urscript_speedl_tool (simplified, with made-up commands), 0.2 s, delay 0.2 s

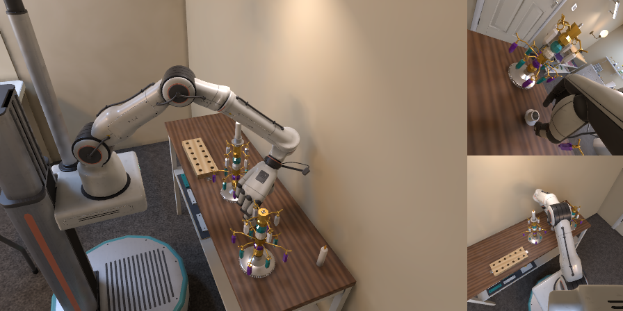R 95 868 802, -20 98 7, -55 -5 -83, 27, tips 21 33 176, 21 101 178, 9 61 105, -14 57 94, -30 55 85. Base. Camera 945, 2 60 80, 100 -3 0

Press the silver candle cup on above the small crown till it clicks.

speedl(in_tool([0.011, -0.003, 0.051, 0.00, 0.00, 0.00]), a=5)
rq_move(205)
set_thumb([0.000, 0.000, 0.000])
set_index([0.000, 0.000, 0.000])
set_middle([0.000, 0.000, 0.000])
set_ring([0.000, 0.000, 0.000])
set_little([0.000, 0.000, 0.000])
set_base([0.000, 0.000, 0.00])
